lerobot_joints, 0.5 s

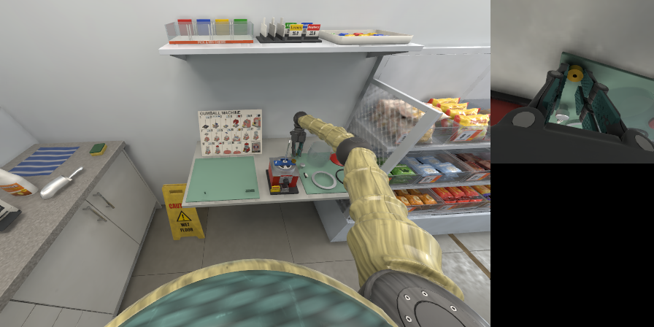R joints 78 39 87 37 96 96 8, 873 -564 36, -34 7 -94, -19 -98 0, 23. Torso joints 769. Base. Head -14 44. Camera 130 -21 761, 70 -17 -70, -24 -97 0
{"j1.pos": 78.1, "j2.pos": 39.4, "j3.pos": 86.6, "j4.pos": 37.1, "j5.pos": 96.2, "j6.pos": 95.9, "j7.pos": 8.3, "grip.pos": 20, "t1.pos": 768.9, "forward.pos": 0.0, "left.pos": 0.0, "turn_left.pos": 0.0, "pan.pos": -13.9, "tilt.pos": 44.0}

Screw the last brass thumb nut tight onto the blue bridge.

{"j1.pos": 79.9, "j2.pos": 41.6, "j3.pos": 86.4, "j4.pos": 42.3, "j5.pos": 95.9, "j6.pos": 96.5, "j7.pos": 9.9, "grip.pos": 17, "t1.pos": 769.0, "forward.pos": 0.0, "left.pos": 0.0, "turn_left.pos": 0.0, "pan.pos": -13.9, "tilt.pos": 44.0}
